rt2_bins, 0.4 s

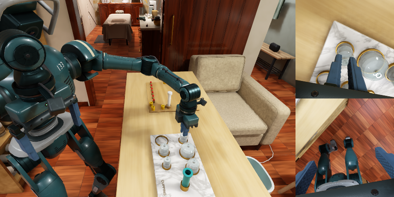R 341 -142 330, 0 0 -100, 0 -100 0, 110. L 551 269 81, 1 2 -100, 71 -70 0, 13. Base. Camera 667 -290 637, -39 72 -57, 88 48 0

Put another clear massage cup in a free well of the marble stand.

0 128 128 128 128 128 128 0 128 128 126 128 128 128 199 128 128 128
